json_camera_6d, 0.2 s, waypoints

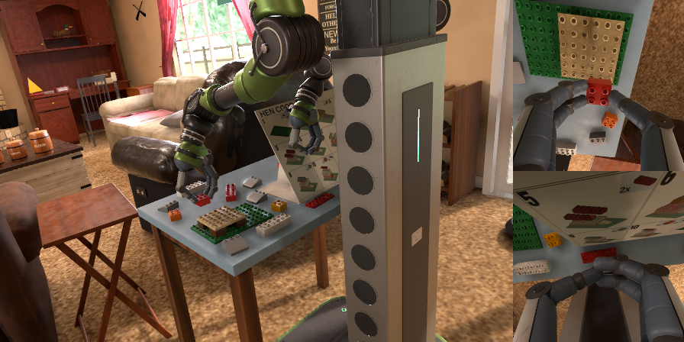R 144 -47 1072, 12 93 33, 78 -30 55, 0, tips 0 -3 128, 12 3 130, -12 3 129. L -148 65 1001, 16 92 36, -76 35 -54, 25, tips 0 21 144, 12 -21 146, -12 -21 146. Base. Camera 462, -13 -94 -33
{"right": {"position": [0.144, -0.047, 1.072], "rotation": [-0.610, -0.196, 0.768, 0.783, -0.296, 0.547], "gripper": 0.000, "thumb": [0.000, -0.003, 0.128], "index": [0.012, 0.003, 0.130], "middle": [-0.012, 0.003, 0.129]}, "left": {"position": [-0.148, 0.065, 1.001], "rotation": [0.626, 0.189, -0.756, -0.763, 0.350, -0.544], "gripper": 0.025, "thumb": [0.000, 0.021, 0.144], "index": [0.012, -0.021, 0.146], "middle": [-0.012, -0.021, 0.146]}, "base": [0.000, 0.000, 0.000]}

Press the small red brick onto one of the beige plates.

{"right": {"position": [0.144, -0.047, 1.071], "rotation": [-0.610, -0.196, 0.768, 0.783, -0.296, 0.547], "gripper": 0.000, "thumb": [0.000, 0.000, 0.127], "index": [0.012, 0.000, 0.128], "middle": [-0.012, 0.001, 0.128]}, "left": {"position": [-0.129, 0.092, 0.971], "rotation": [0.612, 0.196, -0.766, -0.772, 0.357, -0.526], "gripper": 0.010, "thumb": [0.000, -0.007, 0.131], "index": [0.012, 0.005, 0.135], "middle": [-0.012, 0.005, 0.134]}, "base": [0.000, 0.000, 0.000]}
